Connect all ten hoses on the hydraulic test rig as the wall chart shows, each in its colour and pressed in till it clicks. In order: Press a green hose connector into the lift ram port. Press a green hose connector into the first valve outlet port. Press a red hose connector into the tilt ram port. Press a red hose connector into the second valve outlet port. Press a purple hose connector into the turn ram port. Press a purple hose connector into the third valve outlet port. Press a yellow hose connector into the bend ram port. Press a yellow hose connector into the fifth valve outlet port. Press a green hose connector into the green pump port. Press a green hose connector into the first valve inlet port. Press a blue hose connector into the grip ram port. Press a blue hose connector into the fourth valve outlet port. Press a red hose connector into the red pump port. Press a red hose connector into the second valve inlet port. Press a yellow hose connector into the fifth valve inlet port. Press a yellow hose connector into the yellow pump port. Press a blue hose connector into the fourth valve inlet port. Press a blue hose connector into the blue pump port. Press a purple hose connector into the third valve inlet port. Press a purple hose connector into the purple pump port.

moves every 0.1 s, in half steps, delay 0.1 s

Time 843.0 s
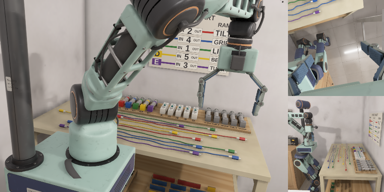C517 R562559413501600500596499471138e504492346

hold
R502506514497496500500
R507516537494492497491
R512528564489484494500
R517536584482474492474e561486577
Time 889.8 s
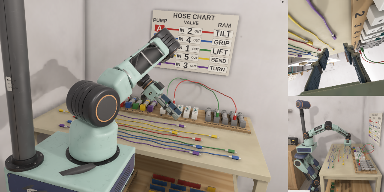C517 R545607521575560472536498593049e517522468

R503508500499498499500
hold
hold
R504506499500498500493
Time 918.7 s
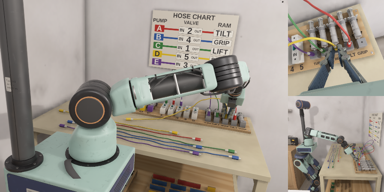C517 R608605526516580557596501471013e554533411

hold
R499508499499500501500
R500498500500500500500
R500496500
hold
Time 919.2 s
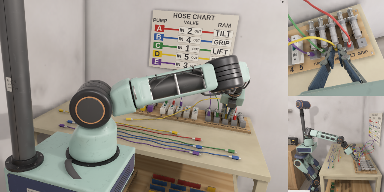C517 R608605526516580558596501471013e554532410

hold
R500498500500500500515
hold
hold
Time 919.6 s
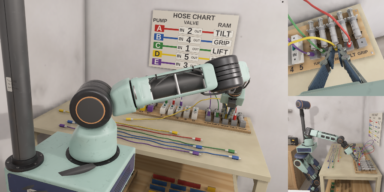C517 R608605527516581557596501471013e554532411

hold
hold
R500502500
hold
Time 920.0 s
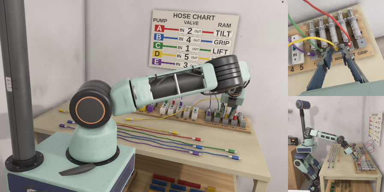C517 R608604527516580557596501471028e554532410

hold
hold
R496478487498502504500
R489456473492506510500
R471432464486510515500
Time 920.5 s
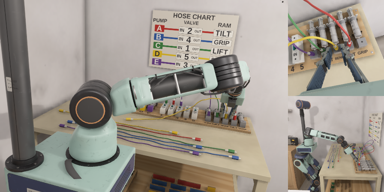C517 R608603526516581557595502470028e554531410

R451422466482514522505
R426422472477520529500
R406430482471522534508
R388446496468522537500
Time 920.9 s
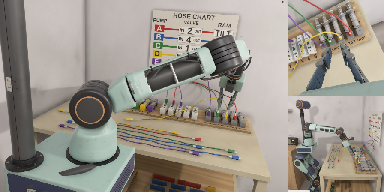C517 R598587518509589545590512459033e549518410

R381464505468524537503
R378482513470522535500
R376494520470522535503
R374500522470522535500
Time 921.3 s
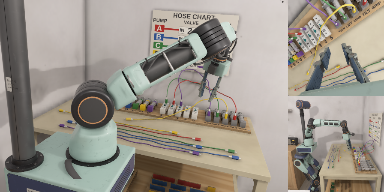C517 R574579518491597524577522440039e543511421

R374502522471522534503
R377500522471522534500
R379500521473522535503
R376502523473522535500
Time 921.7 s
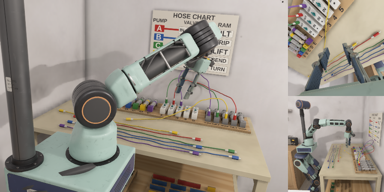C517 R547579522469595506559524423045e539512434

R379504521473522533500
R384516521471524534500
R390536518471524537500
R403562518471524537500e505558536
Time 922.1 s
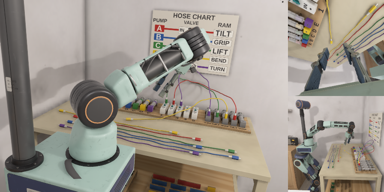C517 R520580527446584494539519410048e537518445

R416578517473522535503
R434578514476522533503
R450570507479520527500
R463560504488512516500
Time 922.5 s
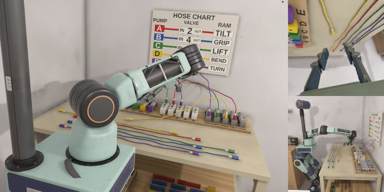C517 R501595530426566489519506402051e538533452

R473552503495506507500
R479544500498504504500
R486538499497502503500
R493522498
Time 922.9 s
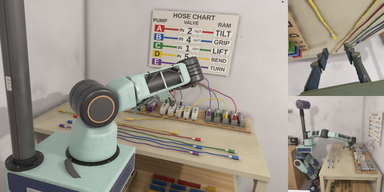C517 R494607530419558490513500401051e540542453

R497508500
hold
hold
R497506500501498501491
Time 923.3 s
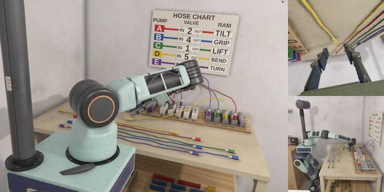C517 R493610530419558489513499401051e539544454

R494514500500498503477
R492522500500496503500
R493524498500494503487
R494520500500494503500
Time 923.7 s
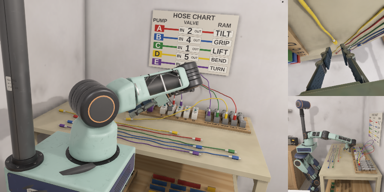C517 R492613530418556488514500401028e539546455

R494516500
R497516500
R500514500
R500510500e497498503
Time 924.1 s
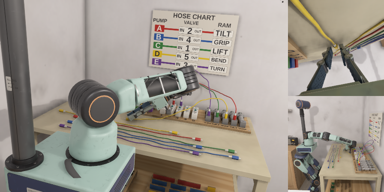C517 R491617530418555486517500401025e538550457

hold
hold
R500504500501500499476
hold
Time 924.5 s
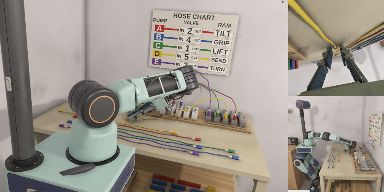C517 R491617530418555486517500401025e537550457

hold
R499504501500500500500
hold
hold
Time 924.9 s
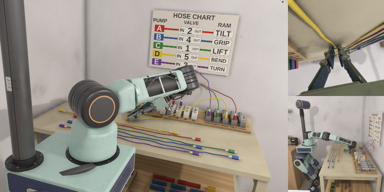C517 R491617530418555486517500401013e538550457

R506478503504496496500
R512450505508494490500
R526422508514488482500
R539408513520482477500
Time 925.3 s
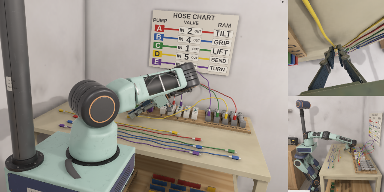C517 R493612530420558486520503402013e537545457

R550402520524478473500
R560398524529474469500
R562400527529474466500
R564400529529474466500
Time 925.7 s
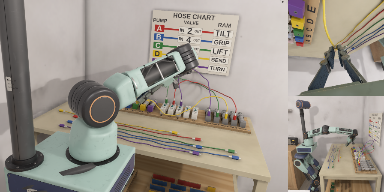C517 R503592534436575487536515408013e533530457

R561400529529474466500
R564402529529474466500
R568406528530472465500
R569414526532472463500
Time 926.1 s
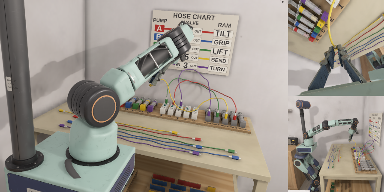C517 R517569541459591495558522422013e524517459

R575424527532472463500
R581434527530474465500
R594450526530474465500
R608462524532474463500
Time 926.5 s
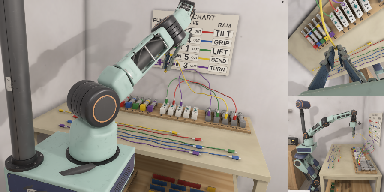C517 R533552546483598511578520441013e519509458

R615484523532474463500e528474448
R612510523532474463500e540478434
R601538519530476468500e551488425
R585562517527482476500e552502432
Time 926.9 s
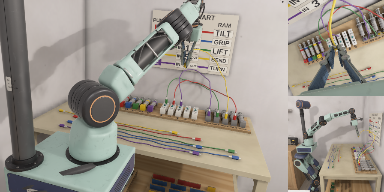C517 R557548552505594532592508462013e525505449

R567590515522492486500
R546610512516498494500
R532620512514500495500
R525618510514500498500
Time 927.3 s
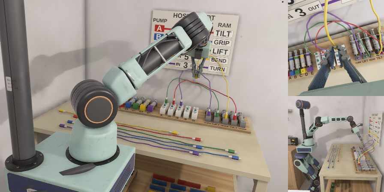C517 R572565555514587548596501471013e535508438

R518604508511502498500
R512588505507502499500
R504574502
R503562500503500500500
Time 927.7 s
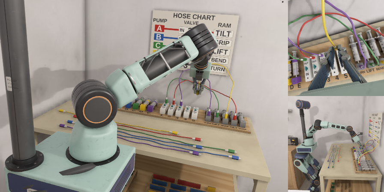C517 R576587558516582555596501471013e541516436

R500552500
R501544499
R500526500
R497508500
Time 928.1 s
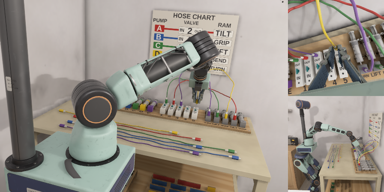C517 R577599558516582556596501471013e543520436

hold
hold
hold
R503506500
R503512500
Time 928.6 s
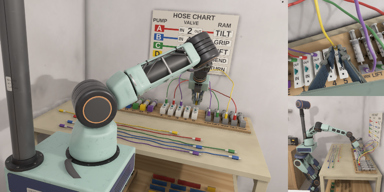C517 R577600558516582556596502471013e543521436

R500514500
R500510500
R500510500
R500514497
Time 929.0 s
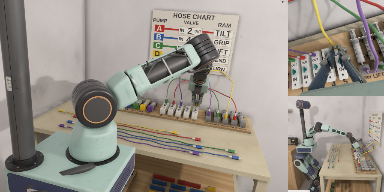C517 R577602558516582556596502471013e543522437

R500518497
R500520497
R500524497
R500528497
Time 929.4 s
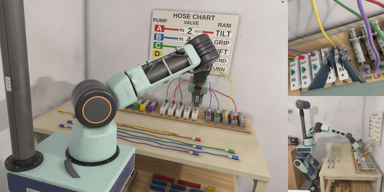C517 R577604557516581557596502471013e544522436

hold
hold
R500518497494500503500
hold
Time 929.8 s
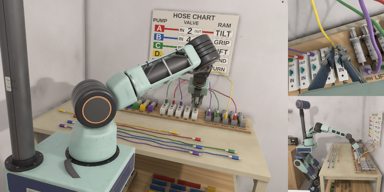C517 R577605558516580557596502471013e544523436

hold
R500508497499500501500
R500498500500500500500
R500496500
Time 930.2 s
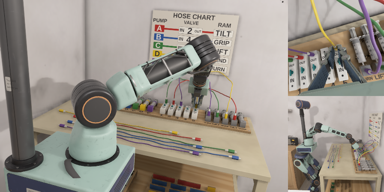C517 R577605558516580557596502471013e544523436

hold
hold
R500498500500500500515
hold
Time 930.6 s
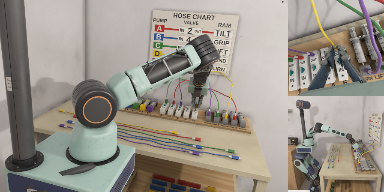C517 R577605558516581557596502471013e544522436

hold
hold
hold
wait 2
R496480487498504504500
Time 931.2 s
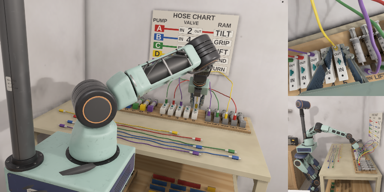C517 R577604558516581557596502471028e544522436

R489458473494508511500
R471442456490514519500
R450442445487520528504
R424456439483526534500e477444478
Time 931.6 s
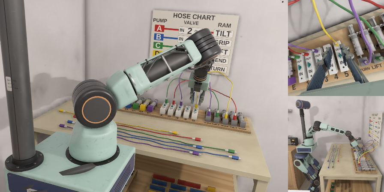C517 R574597552513584553593508465028e543516432

R405474440478528539506e474450486
R395488446477530540500
R392494452478530541503
R382498456477530543500
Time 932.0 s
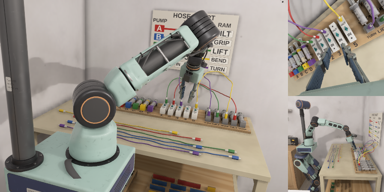C517 R555590539499592539579524444035e538505428

R383500460477530543503
R377500462477532543500
R380500463478530541500
R382500461478530541500
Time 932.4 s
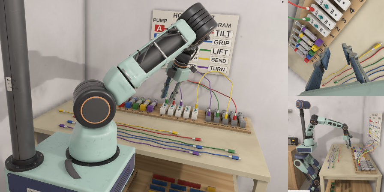C517 R530590530478594526554534423041e535501427

R382500461478530541505
R382498464478530541500
R382500464478530544504
R384502464479530543500
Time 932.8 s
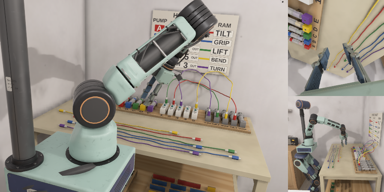C517 R504590521456588519525532408046e534499424

R386506466478532541500
R389520466478532541500
R395534468478530541500
R411544473481528539500
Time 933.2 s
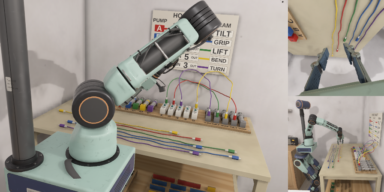C517 R479592513436574518494519402050e537501422

R427550479483524534500
R448548487489516523500
R465546494495510512500
R476544500497506506500
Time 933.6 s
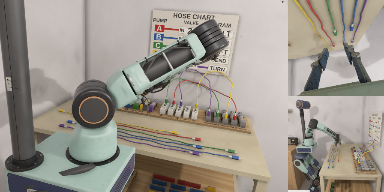C517 R463602508423560522474503403050e544513423

R483540502498504504500
R493524504
R500506500499500501500
R500500500
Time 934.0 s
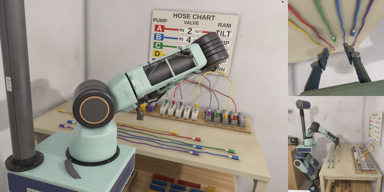C517 R459610508421557524471500404050e547520426

hold
R500502500501500499492
R497506500501502499500
R493514501500502500479
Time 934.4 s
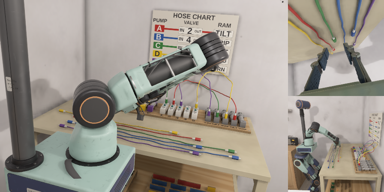C517 R459610508422557523471500404050e547520426

R490522501500502500500
R491524502500504500490
R493520501
R496516501
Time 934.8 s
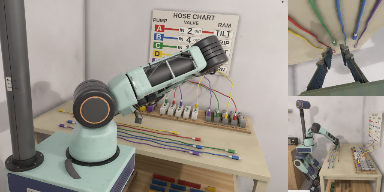C517 R457614509422557525469500405024e547523428

R497516500
R500516500
hold
R500504500
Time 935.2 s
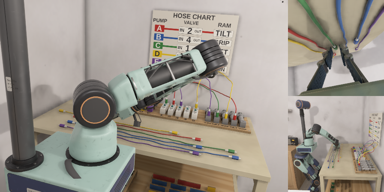C517 R457617509422557525469500405024e548525429

R500504500499500499490
R500504500499500499490
R500504500500500500490
R500504500500500500491
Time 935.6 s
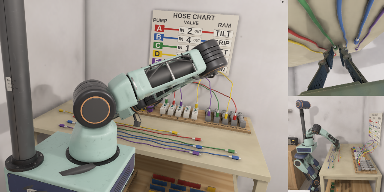C517 R457617509422557525469500405015e548525430

R500504500500500500493
R500504500500500497493
R501504501500500497493
hold
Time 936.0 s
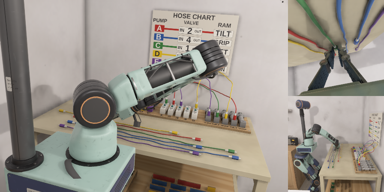C517 R457617509422557526469500405013e548525429

hold
R507478499505494490500
R513452499510486481500
R518432505513478472500
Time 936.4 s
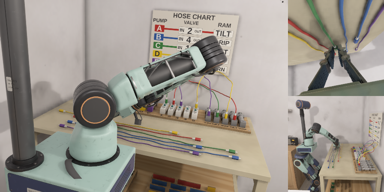C517 R458614509424560525472504404013e547523429

R523428517517472466500
R526434525519468461500
R527444533521466460500
R529452538522466459500
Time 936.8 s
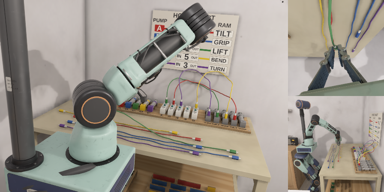C517 R463600513438576519497522402013e534501429

R530460540521468460500
R536466546522468459500
R540476550521468457500
R542486556521466457500
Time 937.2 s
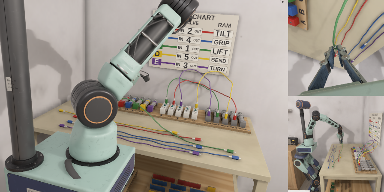C517 R470591522459589520529533410013e521490432

R544494558522466459500
R544498560522468459500
R545500562523468457500
R541502563522468456500e477500526
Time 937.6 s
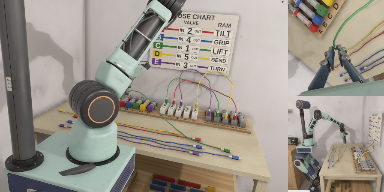C517 R480590535482595527561532427013e513487438

R539502562523468457500e495510524
R537504559522468459500e499512523
R534504558522468459500e503516521
R527506548520472463500e508518517
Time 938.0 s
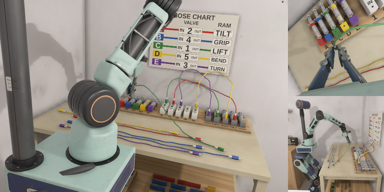C517 R488590548503591540585519450013e511489443

R521510538519474467500e513520515
R517524533514482477500e519528521
R515538532508488485500e523540528
R513544523505492490500e526542525
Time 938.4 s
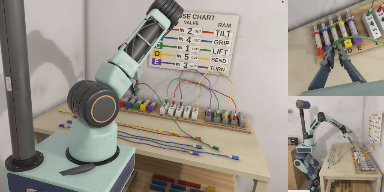C517 R492594557514584552594505467013e514494448

R506540513506494492500e523538520
R503526506
R499508501501498499500
R499500499
